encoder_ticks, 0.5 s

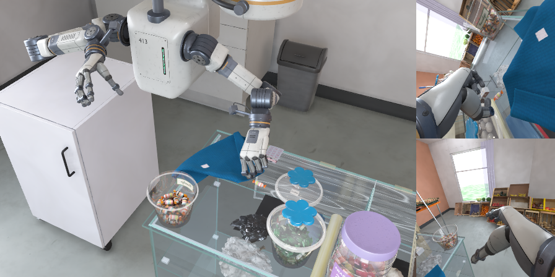R joints 86 36 -66 134 -142 76 -67, 425 54 247, 31 71 -63, 94 -12 32, 96, tips 15 -12 123, 21 106 124, 4 106 125, -13 107 122, -28 104 102. L joints -25 49 55 117 55 -82 -26, 329 501 50, 5 39 -92, -99 13 0, 17, tips 17 -24 106, 17 -69 108, 7 -44 74, -10 -40 66, -21 -39 59. Torso joints 601. Camera 1173 754 910, -69 -34 -64, -45 89 1
3021,2454,1302,3569,430,2914,1288,96,15,-12,123,21,106,124,4,106,125,-13,107,122,-28,104,102,1766,2609,2672,3382,2674,1119,1752,17,17,-24,106,17,-69,108,7,-44,74,-10,-40,66,-21,-39,59,601

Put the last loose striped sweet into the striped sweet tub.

3021,2454,1302,3569,430,2914,1288,96,15,-12,123,21,106,124,4,106,125,-13,107,122,-28,104,102,1754,2555,2618,3332,2634,1214,1700,17,17,-25,107,17,-70,108,7,-44,73,-10,-40,65,-21,-39,59,601
